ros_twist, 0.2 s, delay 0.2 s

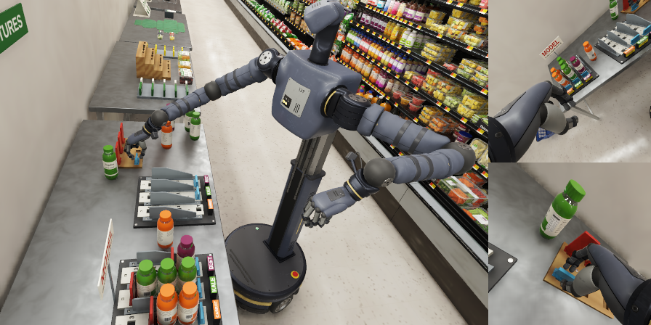R 619 -394 47, -1 0 -100, 93 -37 0, 21, tips 15 28 125, 24 64 126, 6 65 125, -10 40 66, -22 39 59. L 368 434 318, -1 0 -100, -91 41 1, 18, tips 15 -30 124, 24 -64 125, 6 -63 125, -10 -41 66, -21 -39 59. Base. Camera 944 759 921, -52 -62 -59, -82 54 16

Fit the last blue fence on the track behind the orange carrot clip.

right_twist: {linear: {x: 0.001, y: 0.000, z: -0.003}, angular: {x: 0.00, y: 0.00, z: 0.00}}
right_gripper: {position: 0.003}
right_thumb: {thumb_x: 0.000, thumb_y: 0.021, thumb_z: 0.000}
right_index: {index_x: 0.000, index_y: -0.019, index_z: 0.000}
right_middle: {middle_x: 0.000, middle_y: -0.021, middle_z: 0.001}
right_ring: {ring_x: 0.000, ring_y: 0.000, ring_z: 0.000}
right_little: {little_x: 0.000, little_y: 0.000, little_z: 0.000}
left_twist: {linear: {x: 0.000, y: 0.000, z: 0.000}, angular: {x: 0.00, y: 0.00, z: 0.00}}
left_gripper: {position: 0.018}
left_thumb: {thumb_x: 0.000, thumb_y: 0.000, thumb_z: 0.000}
left_index: {index_x: 0.000, index_y: 0.000, index_z: 0.000}
left_middle: {middle_x: 0.000, middle_y: 0.000, middle_z: 0.000}
left_ring: {ring_x: 0.000, ring_y: 0.000, ring_z: 0.000}
left_little: {little_x: 0.000, little_y: 0.000, little_z: 0.000}
cmd_vel: {linear: {x: 0.000, y: 0.000}, angular: {z: 0.00}}
